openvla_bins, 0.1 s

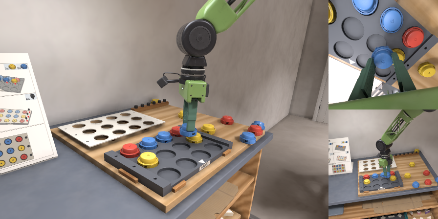R 69 51 624, -4 96 28, -13 -28 95, 36. Base. Camera 301, 5 -96 -28

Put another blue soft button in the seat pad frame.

125 136 128 128 128 128 65 128 128 128
